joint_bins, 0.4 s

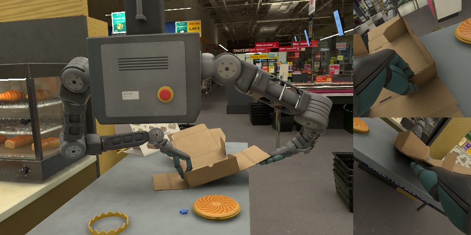R joints -4 65 -18 71 125 -74 -113, 366 -477 847, 4 24 -97, 16 96 24, 28, tips 55 104 74, 26 141 100, 4 154 102, -17 145 97. L joints 23 25 -66 105 53 -54 -18, 309 -80 858, -15 -12 -98, -18 98 -9, 0, tips 15 -41 125, 21 -55 125, 4 -53 126, -13 -52 120. Torso joints 455. Base. Camera -947 -169 1344, 98 9 -17, 8 -100 -4

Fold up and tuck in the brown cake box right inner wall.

157 114 118 87 109 110 114 73 128 128 128 128 128 128 128 126 130 128 128 128 128 128 128 128 128 128 128 0 129 128 128 128 129 127 128 128 128 128 128 128 128 128 128 128
